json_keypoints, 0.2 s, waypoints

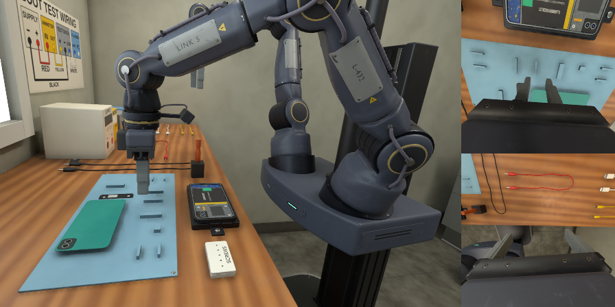R 362 -361 1070, 0 0 -100, 0 -100 0, 110. L 551 61 869, 0 0 -100, 7 100 0, 31. Camera 550 571 1085, -33 -90 -27, -94 32 7
{"right": {"points": [362.3, -360.7, 1189.5, 362.1, -295.8, 1069.5, 362.1, -425.8, 1069.6]}, "left": {"points": [550.6, 60.6, 989.2, 552.4, 86.3, 869.3, 548.8, 35.5, 869.2]}}

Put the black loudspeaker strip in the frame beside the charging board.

{"right": {"points": [362.2, -361.0, 1189.4, 362.0, -296.1, 1069.4, 362.0, -426.1, 1069.5]}, "left": {"points": [585.6, 29.6, 986.9, 587.7, 55.2, 866.9, 584.3, 4.3, 866.8]}}
